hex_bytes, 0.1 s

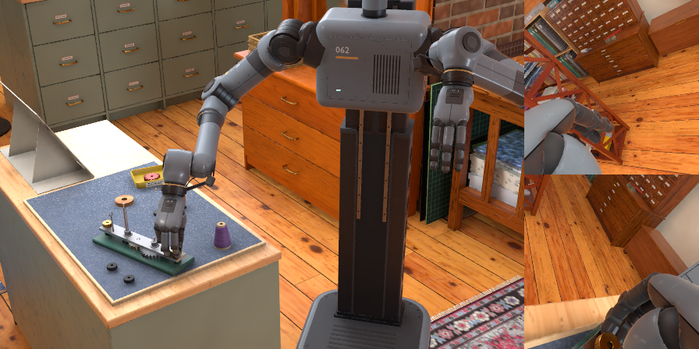R -252 1026 1607, 1 100 0, -25 1 -97, 19, tips 17 30 123, 25 66 124, 6 65 124, -13 42 57. L 352 658 1374, 1 100 0, 28 0 96, 96, tips 17 13 122, 29 -106 123, 6 -107 125, -18 -107 121. Base. Camera 1094, -1 45 89, 100 3 0

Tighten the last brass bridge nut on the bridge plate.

80A8087FD809809A80F47800800800800800800800800800800800800800800800800800800000800800800800800800800800800800800800800800800
